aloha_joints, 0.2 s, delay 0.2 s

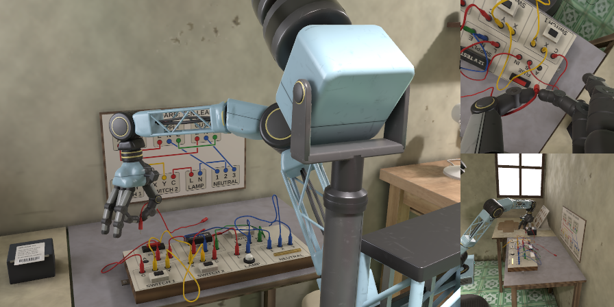R joints 14 34 52 76 -21 89 -68, 697 229 976, -16 0 -99, -25 97 4, 4, tips 0 -16 159, 30 95 176, 0 12 161, -30 95 176. Torso joints 239. Camera -469 645 1519, 82 -51 -27, -53 -85 0
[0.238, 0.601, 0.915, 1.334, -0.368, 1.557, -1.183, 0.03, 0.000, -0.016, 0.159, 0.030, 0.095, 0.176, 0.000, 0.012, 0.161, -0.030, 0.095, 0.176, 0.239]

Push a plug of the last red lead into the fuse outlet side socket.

[0.266, 0.564, 0.972, 1.482, -0.430, 1.489, -1.331, 0.00, 0.000, 0.000, 0.149, 0.030, 0.094, 0.177, 0.000, -0.012, 0.145, -0.030, 0.095, 0.177, 0.239]
